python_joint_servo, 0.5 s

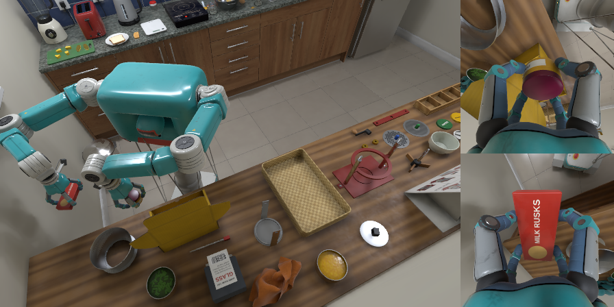R joints 72 60 -59 109 88 -100 8, 441 -258 1028, 1 -8 -100, 58 82 -6, 77, tips 0 -44 123, 45 0 123, 0 47 123, -43 0 124. L joints 100 24 -79 84 -80 98 -55, 431 35 1053, -1 21 -98, -70 -70 -14, 51, tips 0 43 123, 31 0 123, 0 -21 122, -29 0 123. Torso joints 483. Base. Camera 768 512 1870, -58 -16 -80, -18 98 -6
right.servo_j([1.258, 1.046, -1.023, 1.895, 1.532, -1.748, 0.132])
right.gripper.move(0.077)
right.move_thumb(0.000, -0.044, 0.123)
right.move_index(0.045, 0.000, 0.123)
right.move_middle(0.000, 0.047, 0.123)
right.move_ring(-0.043, 0.000, 0.124)
left.servo_j([1.743, 0.424, -1.383, 1.469, -1.402, 1.706, -0.963])
left.gripper.move(0.051)
left.move_thumb(0.000, 0.043, 0.123)
left.move_index(0.031, 0.000, 0.123)
left.move_middle(0.000, -0.021, 0.122)
left.move_ring(-0.029, 0.000, 0.123)
torso.move(0.483)
base.move(0.000, 0.000, 0.000)

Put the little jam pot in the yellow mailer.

right.servo_j([1.258, 1.046, -1.023, 1.896, 1.531, -1.748, 0.133])
right.gripper.move(0.063)
right.move_thumb(0.000, -0.035, 0.122)
right.move_index(0.031, -0.005, 0.122)
right.move_middle(0.001, 0.037, 0.122)
right.move_ring(-0.031, -0.004, 0.122)
left.gripper.move(0.036)
left.move_thumb(0.000, 0.034, 0.121)
left.move_index(0.010, -0.002, 0.115)
left.move_middle(0.000, -0.008, 0.116)
left.move_ring(-0.008, -0.002, 0.115)
base.move(0.020, -0.010, 0.262)
